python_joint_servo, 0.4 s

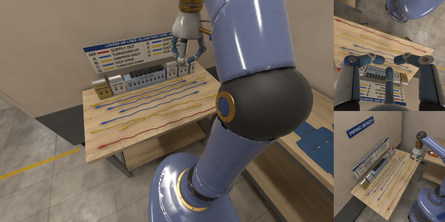R joints -8 0 -9 73 0 107 -91, 396 -7 469, 0 0 -100, 0 100 0, 23, tips 0 -20 133, 17 9 132, -17 10 132. Torso joints 544. Base. Head -12 52. Camera 14 135 711, 60 -13 -79, -21 -98 0
arm.servo_j([-0.136, 0.002, -0.157, 1.272, 0.000, 1.868, -1.592])
arm.gripper.move(0.023)
arm.move_thumb(0.000, -0.020, 0.133)
arm.move_index(0.017, 0.009, 0.132)
arm.move_middle(-0.017, 0.010, 0.132)
torso.move(0.544)
base.move(0.000, 0.000, 0.000)
head.move(-0.209, 0.907)

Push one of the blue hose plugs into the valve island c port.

arm.servo_j([-0.138, 0.005, -0.155, 1.269, 0.000, 1.868, -1.589])
arm.gripper.move(0.024)
arm.move_index(0.018, 0.010, 0.132)
arm.move_middle(-0.018, 0.010, 0.132)
base.move(0.014, 0.006, 0.020)
